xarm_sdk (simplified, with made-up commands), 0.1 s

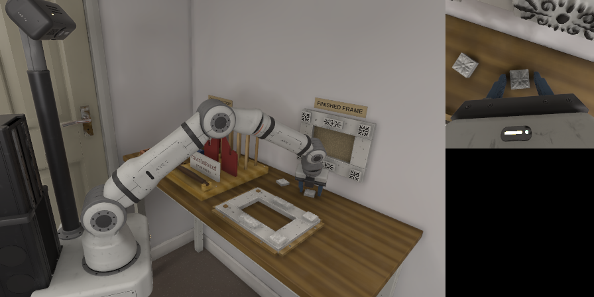R 790 96 17, 28 32 -90, 75 -66 0, 58. Base. Camera 184 -736 564, 26 89 -36, 96 -28 2
arm.set_servo_cartesian([790.1, 95.6, 17.1, -179.8, -25.3, 48.3])
arm.set_gripper_position(449)
base.move(0.0, 0.0, 0.0)

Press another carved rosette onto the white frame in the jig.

arm.set_servo_cartesian([790.4, 95.7, 16.5, -179.8, -25.3, 48.3])
arm.set_gripper_position(140)
base.move(0.2, 0.0, 0.0)
